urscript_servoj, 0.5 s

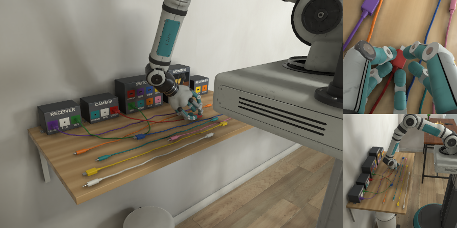R joints -6 58 99 124 -55 81, 538 -117 944, -13 -69 -71, -90 39 -22, 25, tips 0 -21 146, 20 -7 147, 12 17 146, -11 17 146, -19 -7 146. Torso joints 862. Base. Camera -161 588 1336, 71 -59 -38, -63 -77 1
servoj([-0.1105, 1.0170, 1.7321, 2.1665, -0.9547, 1.4209])
rq_move(214)
set_thumb([0.000, -0.021, 0.146])
set_index([0.020, -0.007, 0.147])
set_middle([0.012, 0.017, 0.146])
set_ring([-0.011, 0.017, 0.146])
set_little([-0.019, -0.007, 0.146])
set_torso([0.862])
set_base([0.000, 0.000, 0.0000])

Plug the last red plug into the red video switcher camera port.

servoj([-0.1162, 1.0370, 1.7203, 2.1596, -0.9503, 1.4277])
rq_move(240)
set_thumb([0.000, -0.011, 0.147])
set_index([0.011, -0.003, 0.147])
set_middle([0.007, 0.010, 0.147])
set_ring([-0.007, 0.010, 0.146])
set_little([-0.011, -0.003, 0.147])
set_base([0.000, 0.000, -0.0001])
